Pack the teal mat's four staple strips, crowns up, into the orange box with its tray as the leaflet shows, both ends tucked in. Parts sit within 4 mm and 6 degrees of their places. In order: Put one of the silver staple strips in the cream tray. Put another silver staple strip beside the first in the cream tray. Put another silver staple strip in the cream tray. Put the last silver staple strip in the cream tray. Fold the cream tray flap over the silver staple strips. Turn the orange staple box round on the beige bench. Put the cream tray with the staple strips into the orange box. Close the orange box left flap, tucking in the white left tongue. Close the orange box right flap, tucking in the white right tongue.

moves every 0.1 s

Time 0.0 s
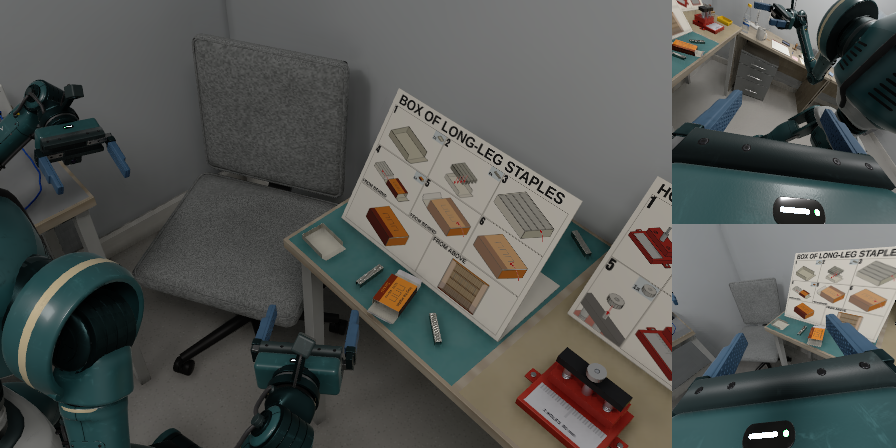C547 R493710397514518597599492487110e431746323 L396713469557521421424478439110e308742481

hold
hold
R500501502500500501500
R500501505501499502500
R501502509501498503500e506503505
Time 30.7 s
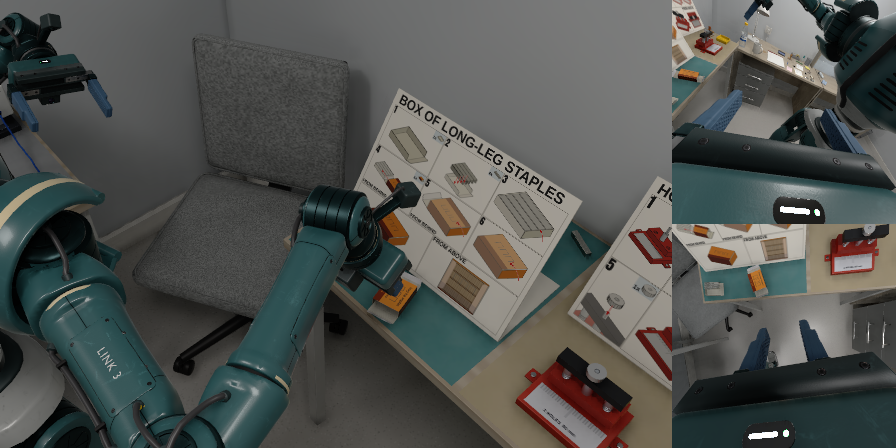C547 R517689396527591533578500437043e470650310 L396679469557521421424478439110e308707481

R500500500 B500496504
B499493506
B499490508
B499487510
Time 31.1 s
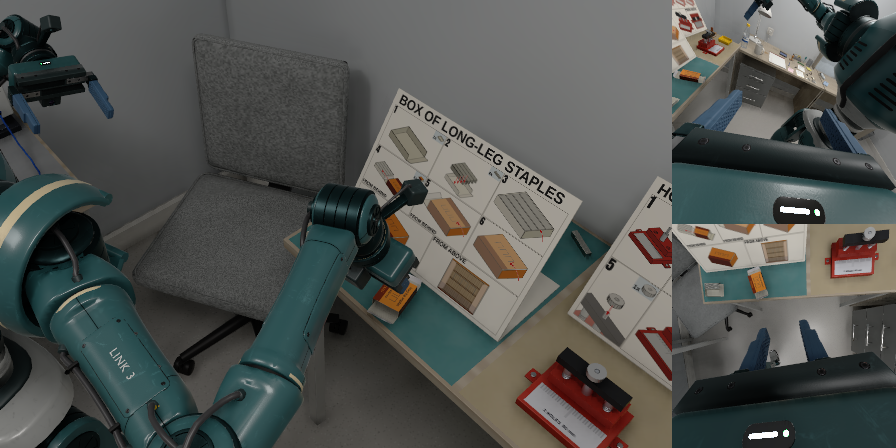C547 R519689397526590534579500439043e474650310 L397679468559521422425478438110e309707479

B499485512
B499483514
B499480516
B499478518
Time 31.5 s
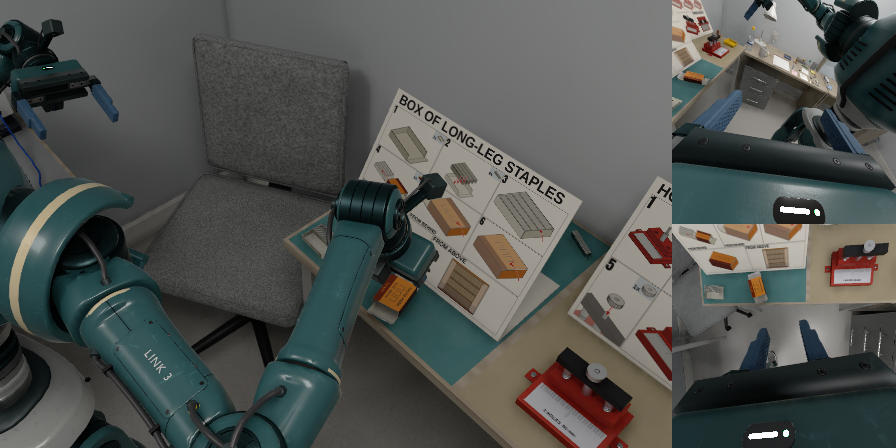C547 R524689400525591534581500442043e483650311 L400679466562521424428478435110e312707472

B499476520
B499474522
B498471523
B498470525
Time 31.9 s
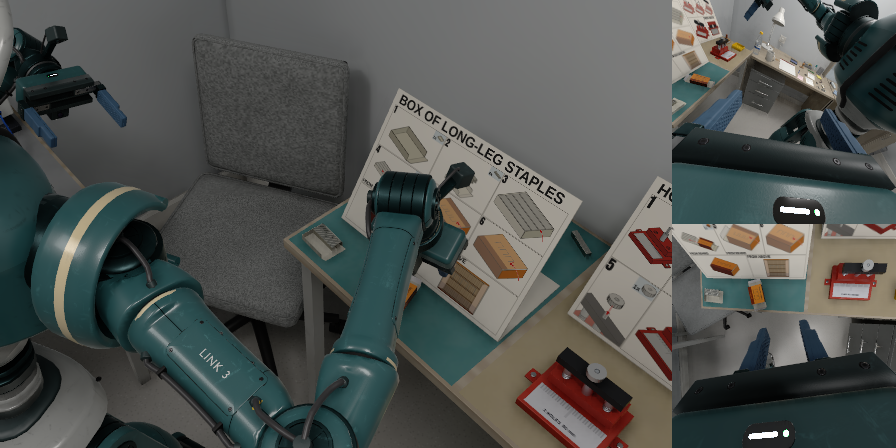C547 R534689405522591536585500448043e498650313 L405679461567521429433478430110e316707462

B498468526
B499466527
B499465528
B498464530
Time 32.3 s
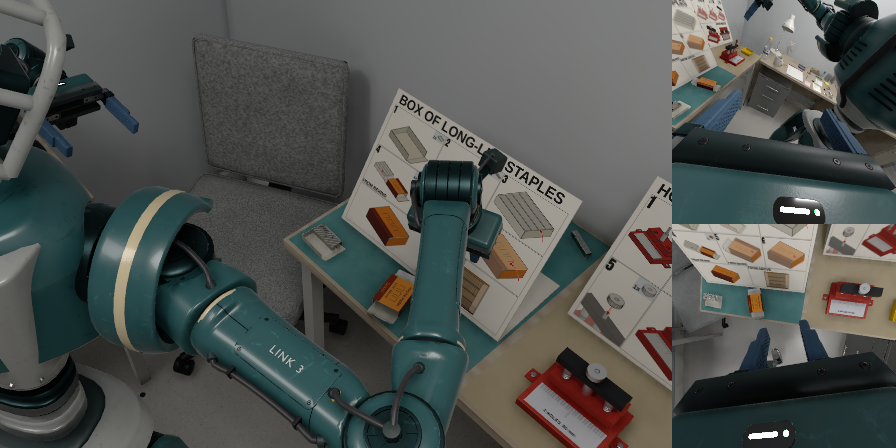C547 R545689411519591538589500455043e516650316 L412679457573521435439478424110e323707451

B498463531
B498461532
B498461532
B498460533
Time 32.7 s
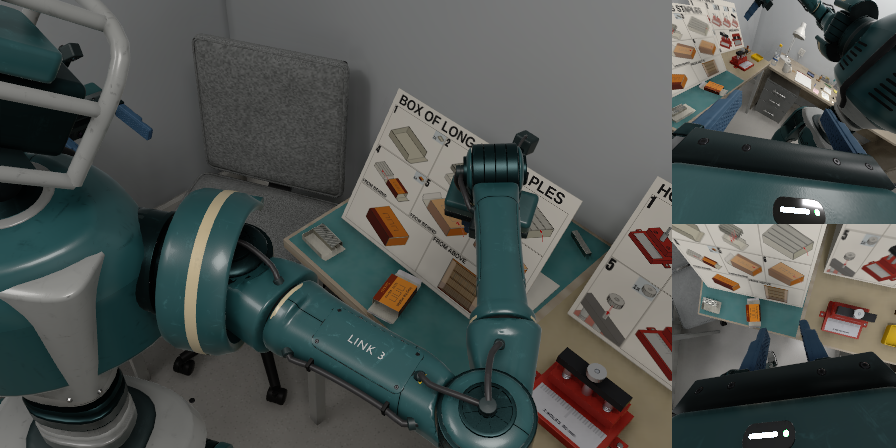C547 R555689418516591539593500463043e537650322 L418679452578521441445478419110e331707438

B499460533
B499459533
B498459533
B498460533
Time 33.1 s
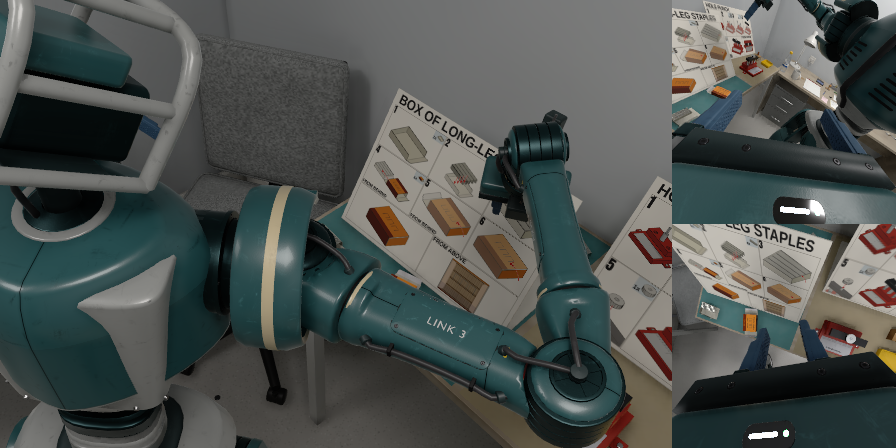C547 R568689430511591541596500474043e558650331 L428679448584521450455478414110e342707425

B498461532
B498461532
B498461532
B498462531
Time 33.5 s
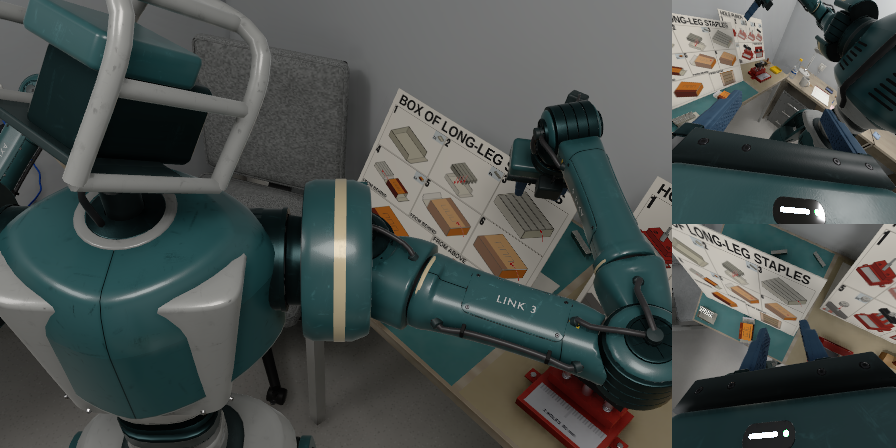C547 R578689440507591542599500483043e577650341 L437679445589521459463478410110e353707414

B499463530
B499465529
B498466527
B498467527
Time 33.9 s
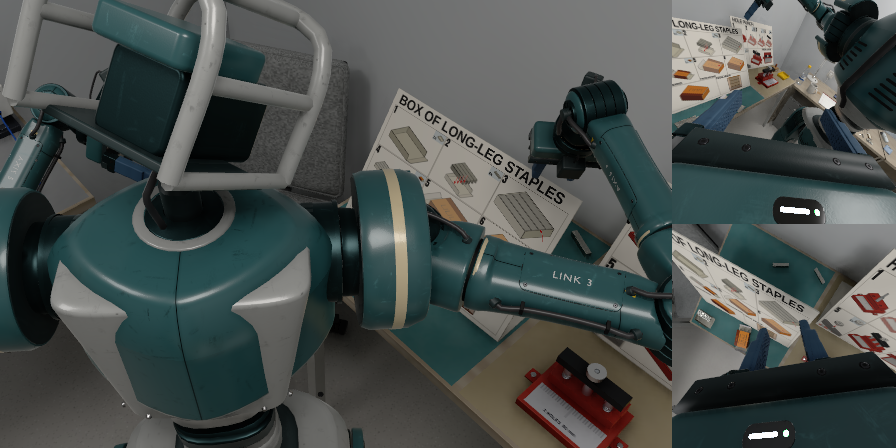C547 R586689450504591542600500492043e594650352 L445679443592521466471478407110e364707405

B498469526
B499471524
B499473522
B499475520
